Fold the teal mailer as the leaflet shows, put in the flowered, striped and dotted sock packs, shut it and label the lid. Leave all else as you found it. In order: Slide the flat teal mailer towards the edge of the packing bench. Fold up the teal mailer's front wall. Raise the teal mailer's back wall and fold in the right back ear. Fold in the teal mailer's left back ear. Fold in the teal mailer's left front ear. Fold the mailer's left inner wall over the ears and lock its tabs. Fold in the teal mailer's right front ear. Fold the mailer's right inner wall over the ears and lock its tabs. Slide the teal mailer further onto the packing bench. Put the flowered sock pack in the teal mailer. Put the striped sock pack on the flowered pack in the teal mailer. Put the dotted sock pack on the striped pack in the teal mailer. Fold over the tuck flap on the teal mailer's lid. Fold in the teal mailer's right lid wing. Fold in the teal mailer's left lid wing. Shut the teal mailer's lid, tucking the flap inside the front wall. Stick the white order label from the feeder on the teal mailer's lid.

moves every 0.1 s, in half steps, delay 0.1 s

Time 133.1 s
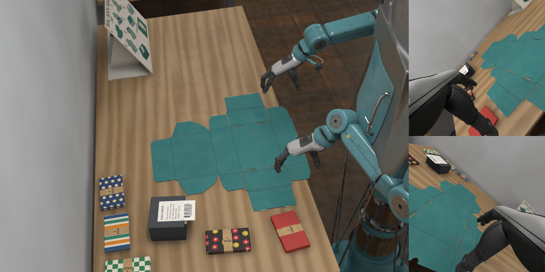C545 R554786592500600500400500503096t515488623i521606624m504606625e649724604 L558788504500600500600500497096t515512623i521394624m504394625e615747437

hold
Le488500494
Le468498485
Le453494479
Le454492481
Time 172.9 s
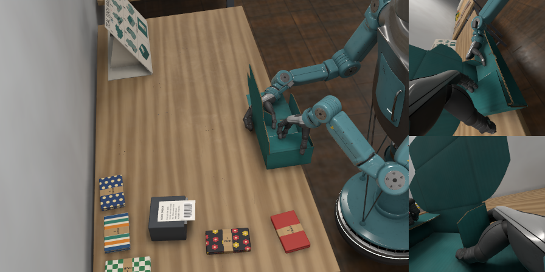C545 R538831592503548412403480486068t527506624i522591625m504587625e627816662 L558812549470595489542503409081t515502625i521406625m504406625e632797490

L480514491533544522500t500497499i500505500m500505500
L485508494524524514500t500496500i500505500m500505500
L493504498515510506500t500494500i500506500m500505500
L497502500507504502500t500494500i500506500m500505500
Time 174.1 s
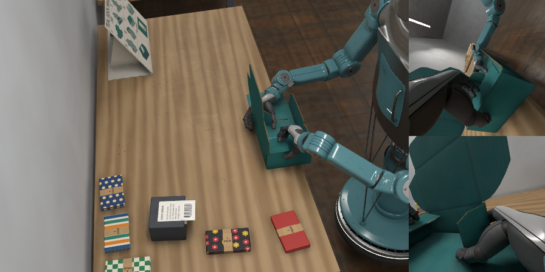C545 R538831592503548412403480486068t527506624i522591625m504587625e627816662 L553816548457589516513524404049t515486624i521419625m504424625e635798488

L492528496480500498500t500496500i500499500m500500501
L493528495480500498500t500496500m500499500
L496526495482500497500t500496500
L495522494483500498500t500496500
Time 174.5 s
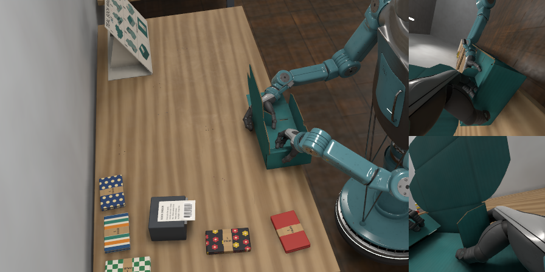C545 R538831592503548412403480486068t527506624i522591625m504587625e627816662 L552821547458591505513511401045t515482624i521419625m504424626e632797489

L495520494485500497500t500496500
L495516494486498498500t500496500m500501500
L495514494m500501500
L497510492497500500500t500497500m500501500
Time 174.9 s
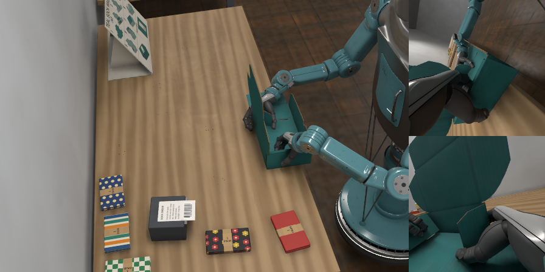C545 R538831592503548412403480486068t527506624i522591625m504587625e627816662 L551824545460591495513500401041t516477624i521418625m504423625e630796490

L498508491t500497500m500501500
L499504493m500501500
L498502494t499497500m500501500
Lt499497500m500501500
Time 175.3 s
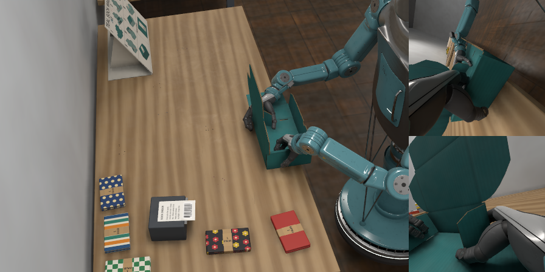C545 R538831592503548412403480486068t527506624i522591625m504587625e627816662 L551825544460591495513500401038t516474624i521418625m504423625e631796489

L496502498m500501500
L496500498t500497500m500501500
L496500498t500497500
L496500498t500497500m500501500
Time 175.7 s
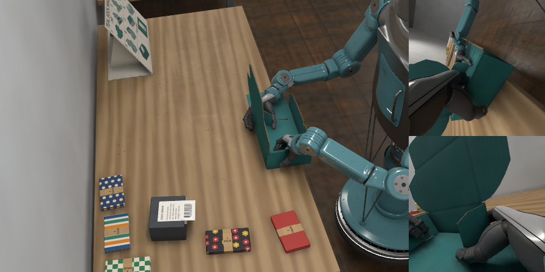C545 R538831592503548412403480486068t527506624i522591625m504587625e627816662 L551825544460591495513500401035t515471624i521418625m504422625e631796489

L496500498m500501500
Lt500498500
Lt500498500m500501500
L499498498t500498500
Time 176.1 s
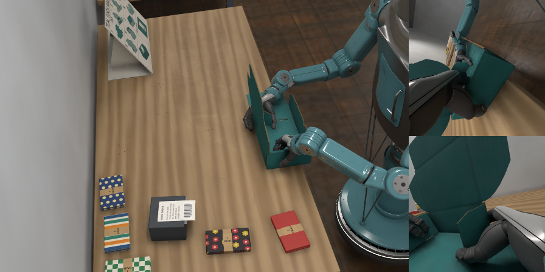C545 R538831592503548412403480486068t527506624i522591625m504587625e627816662 L550825544460591495513500401033t515468624i521418625m504422626e630796489

Lt500497500
hold
Lt500498500
L497500500
Lt501488495i500510499m500506498
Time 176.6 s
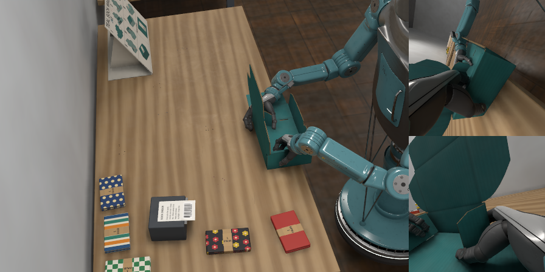C545 R538831591503548412403480486068t527505624i522591625m504587625e627816662 L550825544460591495513500401031t515465624i521418625m504421626e630795489

L500498500t503473488i500521497m500512497
L500498500t505463479i500528494m500516495
Lt504467481i500521495m500511497
Lt504466480i499521494m501511497
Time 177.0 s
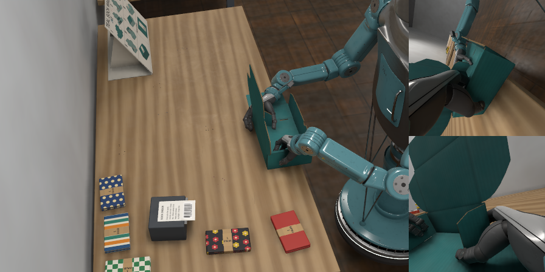C545 R538831591503548412403480486069t527505624i522591625m504587625e627816662 L550825543460591494513500401016t516460622i521428624m504429624e630795489

Lt504467481i499518495
Lt504468482i499516495m500508498
Lt504471484m500507499
Lt504470483i500514496
hold
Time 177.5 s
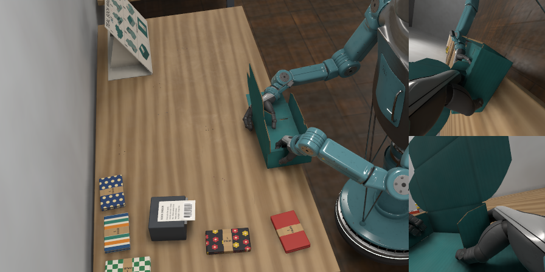C545 R537831592503548412403480486069t527505624i521591625m504587625e627816662 L550825542460591494514499401003t516453621i521435623m504435624e630795489

Lt504470482
L499494511i499514495
Lm500508497
hold
L500496510
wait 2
L502504512500500510500
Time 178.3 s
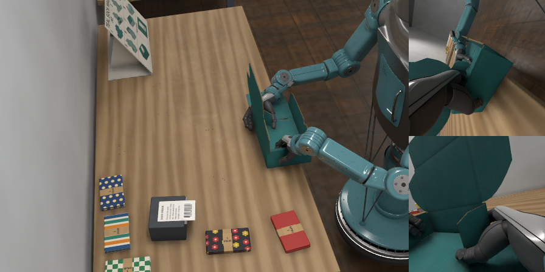C545 R537831592503548412403480486069t527505624i521591625m504587625e627816662 L550824542460591494513499401003t516453621i521435624m504435624e630795489

L503514510499500518500
L506520511499502521500
L505524509497502522500
L503532510496502521500
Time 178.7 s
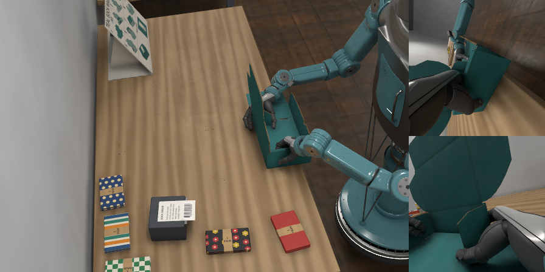C545 R538831592503548412403480486069t526505624i521591625m504587625e626816662 L550826542449586493514500401003t515453621i520436623m504435624e636798487

L503538510497502518500i500516495
L503536510499502511500
hold
hold
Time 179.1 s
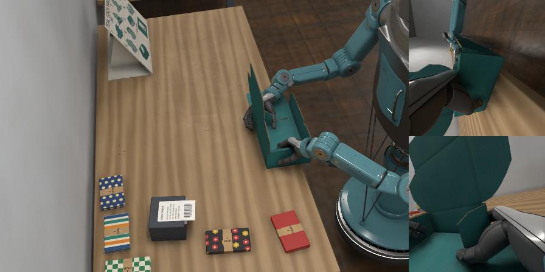C545 R538831592503548412403480486069t526505624i521591625m504587625e627816662 L550826543439579492514501401003t514454622i521437623m504436623e640800487

R494492505505502493500t492499500i500499500 L502526509499502496500t505475487i500511496m500505498
R485472517506504488500t497500500i500499500 L500520510498502491500t502491496i500504499m500502499
R476460537506504488500t502500500i500501500 L502514512500504490500t500501500i500499500m500499500
R476460553504502492500t506501500i500502500m500502500 L502508509501504492500t501502500
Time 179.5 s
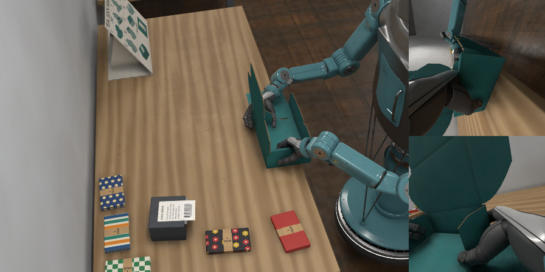C545 R536827594505549413402486487071t521503624i521590625m504587625e624815665 L550827543442581491515500401005t513455622i521436623m504435623e638799487

R479470560504500492500t504500500i500503500m500503500 L502504506501502494500t501501500i500498500m500497500
R481476563504500492500t502498500i500504500m500504500 Lt501500499i500498500m500497500
R484486566505500491500t501496500i500504500m500504500 Lt501506500i500493501m500494501
R488490568505500491500i500502500 Lt502522501i500486501m500488501
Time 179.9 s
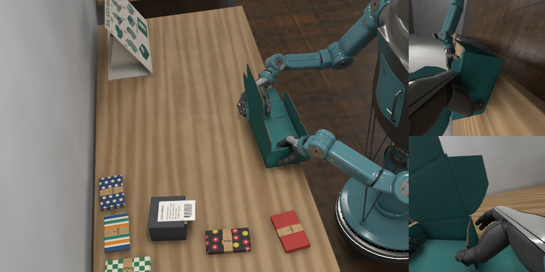C545 R532822607507551414401493487075t526502624i521594625m504590625e621811673 L550827544446583492514500401011t513459622i521434623m504432623e637799488

R488492568504500492500t500498500 Lt503531501i500481501m500484501
R489494563503500490500i500499500m500501500 Lt502522501i500487501m500488501
R492496542t495500500 Lt501510501m500495501
Rt492500500i500499500 Li500500501m500501501
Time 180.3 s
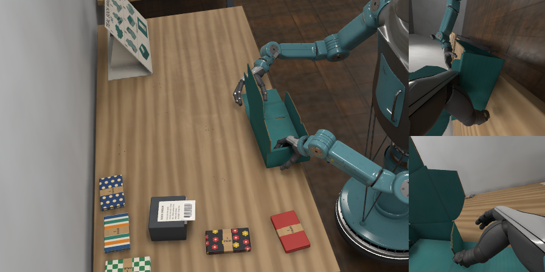C545 R530820620511553416401500487079t526499624i521595625m504593625e618807679 L551827545445583492514500401055t515486624i521415625m504417625e637799488

Rt492500500i500499500 Li500503500m500503500
Rt494501500 Li500504500
Li500504500
Rt498500500
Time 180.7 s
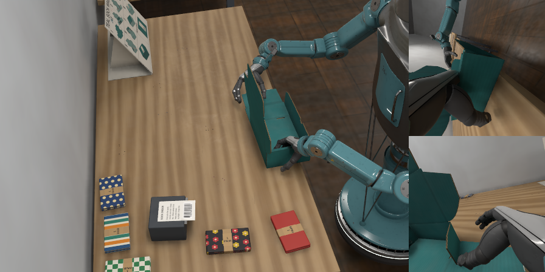C545 R530820621511553416401500487078t517500624i521594625m504593625e619807679 L551827545446584492514500401053t515486625i521418625m504419625e637799488

hold
R502500499
hold
hold
hold
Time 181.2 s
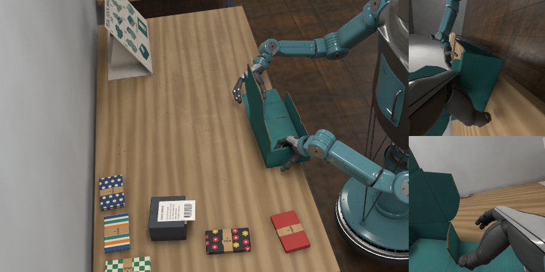C545 R530820621511553416401500487078t516500624i521594625m504593625e619807679 L551827545446584492514500401051t515486625i521420626m504420625e637799488

Rt499507500i500493500m500495500 L502458503503498490500
Ri500489500 L505414509505496478500
Rt499507500i500494500m500495500 L503390523506494472500
Rt500506500i500495500m500495500 L501402540506492469500
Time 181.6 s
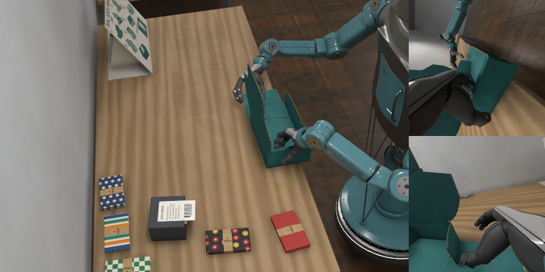C545 R530820621511553416401500487066t515506624i521585625m504588625e619807679 L552813547457590493516501401051t515486625i521420626m504420625e629794488

Rt500505500i500497500m500495500 L490442572505492468500
R504502499503498500500t500501500i500499500m500500501 L481492592507494467500
R522504493510496503500t500507500i500495500m500498500 L482546571506494469500
R543504484517494502500t500501500i500499500m500498500 L489582534506494472500
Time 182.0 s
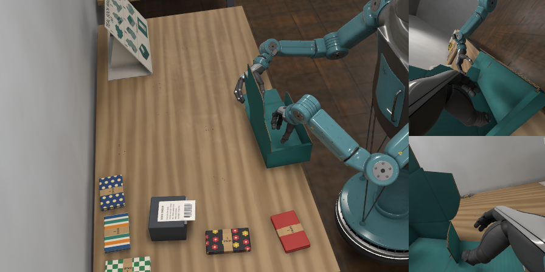C545 R531820621511554417401500486059t515510624i521583625m504585625e619807680 L550808561476597495521500402051t515486625i521420626m504420625e617789498

R559502471520494502500t500506500i500496500 L496596508506494475500
R561502461520494502500t500498500i500502500 L496590501507494477500
R558502454 L497578500505494481500
R550500447504498502500i500502500 L499562498503496485500
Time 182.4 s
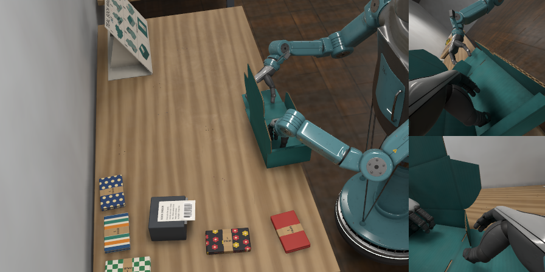C545 R544821614513565426402500483055t515512624i521582625m504583625e626809683 L550828563497600499526500403051t515486625i521420626m504420625e616793507

R537500440 L500536500501498492500
R523502436500502500500 L500526497
R510506436499512498500 Li501498500
R501508440499524498500
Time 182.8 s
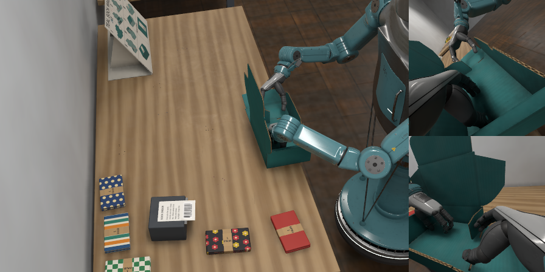C545 R550821601511566425401500486056t515511624i521582625m504583625e628813676 L549830564500600500526500404052t516488624i521422625m504420625e615793508

R490506446500532500500 Li500497500
R482502448500534500500 Lt499497500
R475502453500534500500e509518424 Li500496501
R472502468500532500500e499506450 Lm500499501
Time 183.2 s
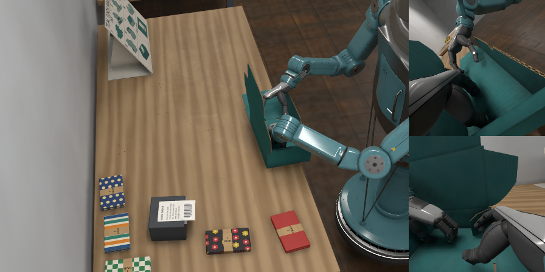C545 R547822590493565425400500509056t515511624i521582625m504583625e632818661 L549830563500600500526500404052t516488624i521421625m504420625e615793508

R477500523502514499500e487492526 Lt499497500i500496501
R485498581500494500500e485476591 Lt499496500
R487494618500484500500 Li500496500
R490490623500482500500 Li500495500
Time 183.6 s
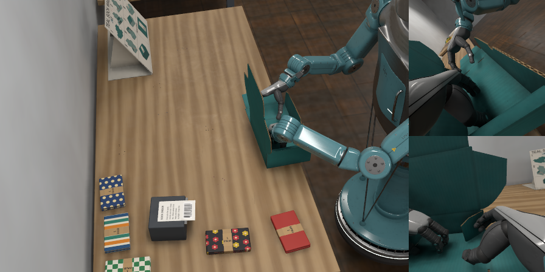C545 R544821603492565425401500511056t515511624i521582625m504583625e630814673 L549830563500600500527500404052t516488624i521421625m504420625e615793508

R491488620500480500500
R497490618500480500500
R523498602500482500500 Lt498496500
R555506576500484500500 Lm500500501
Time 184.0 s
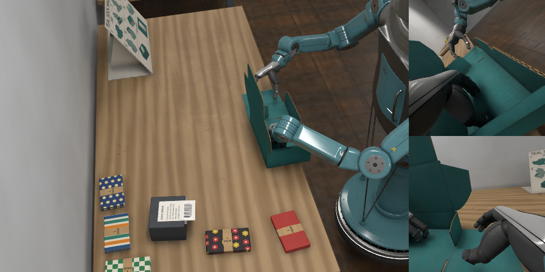C545 R545819626502566425400500497056t515511624i521582625m504583625e632803695 L549830563500600500526500404053t516488624i521420625m504419625e615793508

R580516536500484500500 Li500495500
R583520498499482498500 Lt498495500
R551514455499484498500
R507506428502486499500
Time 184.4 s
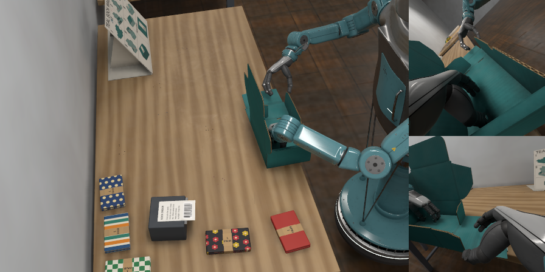C545 R560822628510565425401499486056t515511624i521582625m504583625e642800702 L549830563500600500527500404054t515488624i521417625m504420625e615793508

R463502437 Li500498501
R436498464 Lt498494500i500499501
R432498472499500498500 Li500500501
R441498465 Lt499495500i500501500m500501500
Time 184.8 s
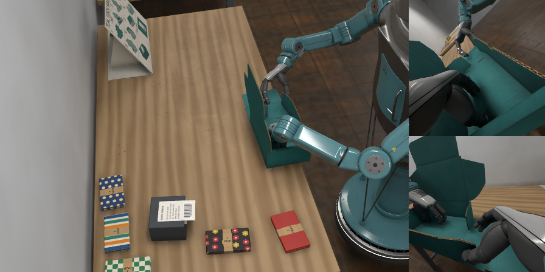C545 R551822618514566426402500482058t515509624i521582625m504583625e630804694 L549830563500600500527501404054t515488624i521417626m504420625e615793508

R454498452t501502500 Lt500492499i500504499m500502499
R465498441 Lt500488499i500507499m500504499
R482500435t501503501 Lt500487499
R498502433500498500500t501504501 Lm500502500
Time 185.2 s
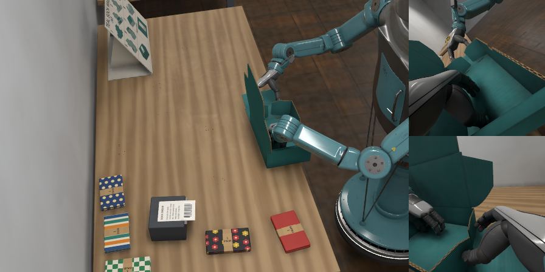C545 R544821606514566426402500482058t514510624i521582625m504583625e621806684 L549830563500600500527500404051t515487624i521418625m504423625e615793508

R508506440500488500500 Lt500491499
R514508448500478500500 Lt500495500i500505500m500498500
R522506454500472500500t501501500 Lt500499500
R530504458500468500500 Li500504500
